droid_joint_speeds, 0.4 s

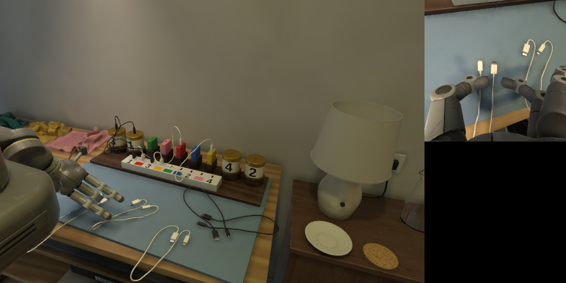R joints -99 83 -51 131 -43 -31 -117, 448 177 61, 50 -20 -85, -26 -96 7, 22, tips 0 -23 158, 30 122 159, 0 22 160, -30 124 157. Torso joints 976. Base. Camera -74 -423 627, 84 30 -45, 35 -93 4

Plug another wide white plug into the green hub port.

[0.08, 0.19, 0.06, -0.14, 0.15, -0.05, -0.02, 0.86, 0.000, 0.000, 0.000, 0.000, 0.000, 0.000, 0.000, 0.000, 0.000, 0.000, 0.000, 0.000, 0.000, 0.000, 0.000, 0.000]
